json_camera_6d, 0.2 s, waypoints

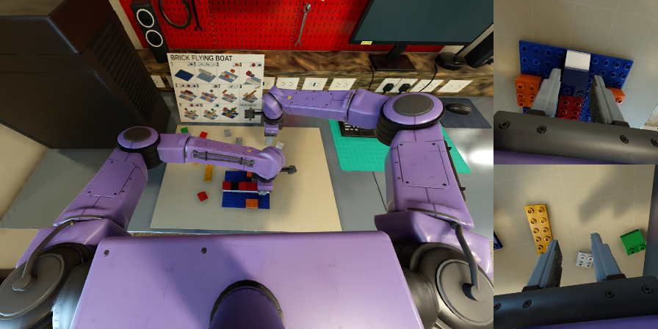R 95 -117 739, 0 45 89, 5 -89 45, 40. L 63 88 659, 0 45 89, -5 89 -45, 40. Base. Head -1 63. Camera 684, 0 -45 -89
{"right": {"position": [0.095, -0.117, 0.739], "rotation": [-0.999, -0.040, 0.023, 0.046, -0.890, 0.454], "gripper": 0.040}, "left": {"position": [0.063, 0.088, 0.659], "rotation": [0.999, 0.041, -0.020, -0.045, 0.890, -0.453], "gripper": 0.040}, "base": [0.000, 0.000, 0.000], "head": [-0.022, 1.102]}

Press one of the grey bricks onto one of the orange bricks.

{"right": {"position": [0.096, -0.116, 0.739], "rotation": [-0.999, -0.043, 0.020, 0.047, -0.888, 0.457], "gripper": 0.040}, "left": {"position": [0.062, 0.082, 0.651], "rotation": [0.999, 0.033, -0.018, -0.037, 0.894, -0.447], "gripper": 0.040}, "base": [0.000, 0.000, 0.000], "head": [-0.022, 1.100]}
